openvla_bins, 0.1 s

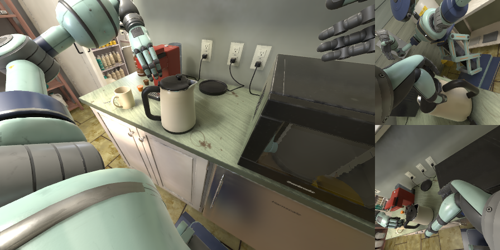R 181 -126 159, -73 3 68, 67 -16 72, 96, tips 15 -12 123, 21 106 124, 4 106 125, -13 107 122. L -129 -180 456, 25 73 64, -34 -55 76, 62, tips 15 -8 124, 21 -85 125, 4 -85 125, -12 -86 122. Camera 417, -1 -73 -68

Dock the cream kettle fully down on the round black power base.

128 128 128 128 128 128 255 128 128 128 128 128 128 128 128 128 128 128 128 126 126 129 121 120 113 165 128 128 128 128 128 128 128 128 128 128 128 128
